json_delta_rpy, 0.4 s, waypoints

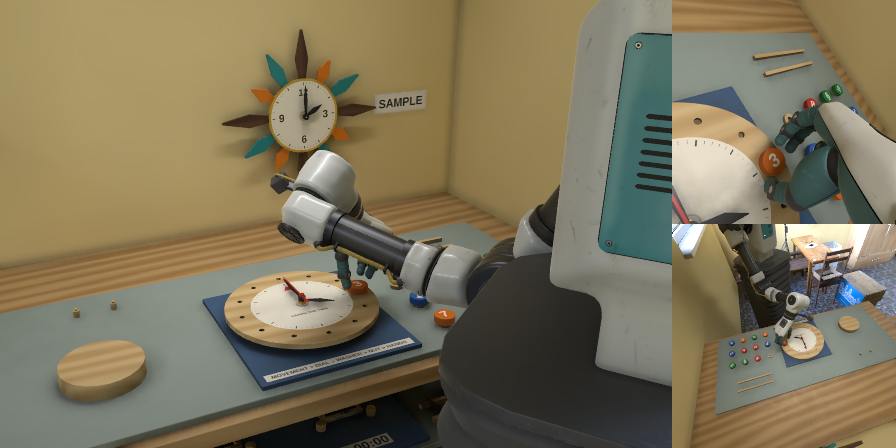R 456 -357 74, 0 0 -100, -11 -99 0, 38, tips 15 20 124, 24 74 125, 6 73 125, -10 40 66, -22 39 59. Base. Camera -30 601 590, 45 -82 -37, -88 -48 0

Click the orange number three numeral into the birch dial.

{"arm": {"position": {"x": 3.6, "y": 22.5, "z": -4.0}, "thumb": {"thumb_x": 0.1, "thumb_y": -0.2, "thumb_z": 0.0}, "index": {"index_x": 0.0, "index_y": 0.1, "index_z": 0.0}, "middle": {"middle_x": 0.0, "middle_y": 0.1, "middle_z": 0.0}, "ring": {"ring_x": 0.0, "ring_y": 0.1, "ring_z": -0.1}, "little": {"little_x": 0.2, "little_y": 0.0, "little_z": 0.0}}, "base": {"forward": 0.1, "left": 0.1, "turn_left": 0.0}}
